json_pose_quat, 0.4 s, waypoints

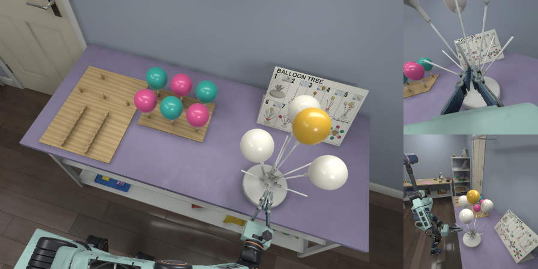R 455 -571 187, 99 -9 -7, -9 -100 1, 5. Base. Camera 62 -378 1225, 48 10 -87, 29 -96 5
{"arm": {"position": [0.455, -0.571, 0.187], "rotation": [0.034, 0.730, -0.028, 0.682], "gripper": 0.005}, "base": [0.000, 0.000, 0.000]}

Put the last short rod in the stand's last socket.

{"arm": {"position": [0.472, -0.573, 0.166], "rotation": [0.035, 0.730, -0.029, 0.682], "gripper": 0.000}}
